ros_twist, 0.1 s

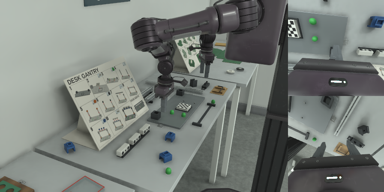R 312 -333 909, 0 0 -100, 57 -82 0, 70. L 371 96 847, 1 -1 -100, -1 100 -1, 0. Base. Camera -75 1174 1399, 42 -82 -39, -89 -46 2

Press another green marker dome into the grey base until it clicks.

right_twist: {linear: {x: -0.136, y: 0.138, z: -0.095}, angular: {x: 0.00, y: 0.00, z: 1.43}}
right_gripper: {position: 0.046}
left_twist: {linear: {x: 0.027, y: 0.234, z: 0.027}, angular: {x: 0.00, y: 0.00, z: 0.00}}
left_gripper: {position: 0.000}
cmd_vel: {linear: {x: 0.000, y: 0.000}, angular: {z: 0.00}}
